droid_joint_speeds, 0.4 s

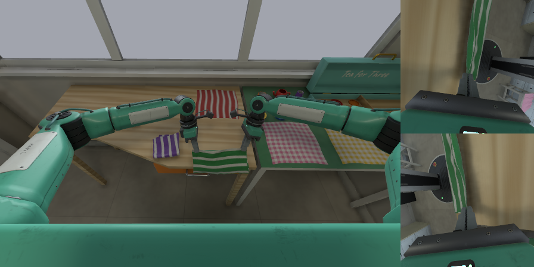R joints 74 43 -96 94 102 -80 -42, 518 -196 791, -38 20 -90, 92 2 -38, 3. L joints 68 23 -88 88 96 -81 -27, 511 16 791, -38 -22 -90, -92 2 39, 2. Torso joints 612. Base. Head 0 52. Camera 131 -1 1395, 61 0 -79, 0 -100 0

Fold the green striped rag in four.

[-0.03, -0.18, -0.04, -0.40, 0.25, -0.19, -0.20, 0.96, -0.05, -0.15, 0.03, -0.41, 0.22, -0.19, -0.22, 1.00, -0.002, 0.000, 0.000, 0.000, 0.00, 0.00]
